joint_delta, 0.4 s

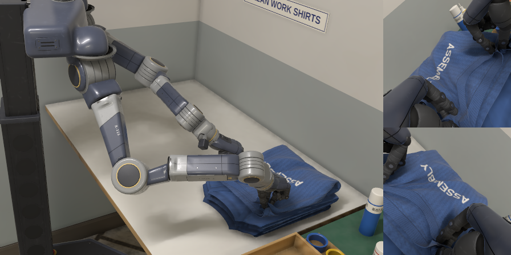R joints 68 49 -54 64 73 -68 -54, 545 -436 880, 12 6 -99, 88 46 13, 2, tips 15 33 126, 25 51 126, 7 51 127, -10 40 66, -21 39 60. L joints -34 65 -74 46 16 -66 76, 501 -272 882, 16 -4 -99, -96 24 -17, 5, tips 15 -32 126, 25 -51 126, 7 -53 126, -10 -40 66, -21 -39 60. Torso joints 607. Base. Camera -52 -1373 1692, 30 83 -47, 95 -31 7

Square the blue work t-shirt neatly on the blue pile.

R509489509508513503484498t506545477i493479490m496480487r500500497l501500497 L508503477518492495524495t505458481i494517492m498518490r500500497l501500497 B500500500
